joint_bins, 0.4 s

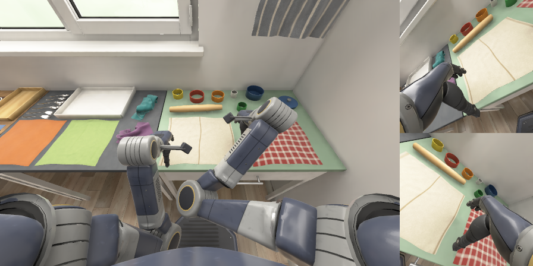R joints -60 55 66 122 -41 -98 -37, 448 -164 942, 0 0 -100, 100 0 0, 96, tips 15 -12 123, 21 106 124, 4 106 125, -13 107 122, -28 104 102. L joints -71 21 53 135 -27 -107 -3, 374 125 909, 1 0 -100, -100 -1 -1, 96, tips 15 11 123, 21 -104 125, 4 -104 125, -12 -105 122, -28 -103 103. Torso joints 525. Base. Head 0 53. Camera 106 1 1379, 61 0 -80, 0 -100 0

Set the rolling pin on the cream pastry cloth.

128 129 127 129 127 127 128 255 128 128 128 128 128 128 128 128 128 128 128 128 128 128 128 154 141 105 105 125 139 130 255 128 128 128 128 128 128 128 129 128 128 129 128 128 129 129 127 128 128 128 128 128
